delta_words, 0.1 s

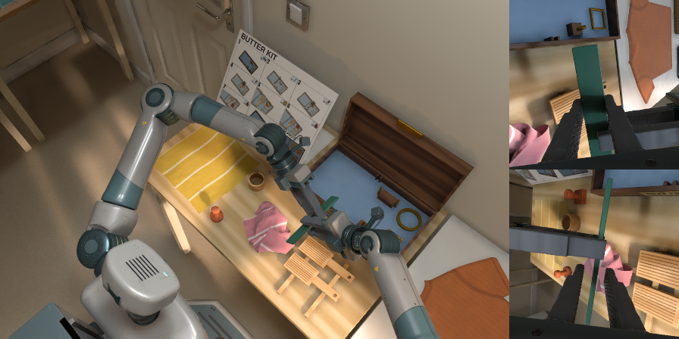R 129 1101 486, -51 70 50, 49 71 -50, 30. L 150 1106 523, 50 71 -50, 50 -71 -50, 32. Base. Camera 1259, -2 85 52, 100 2 0

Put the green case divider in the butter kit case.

R down 1 tipaway 0 L right 0 close 10 B500500500
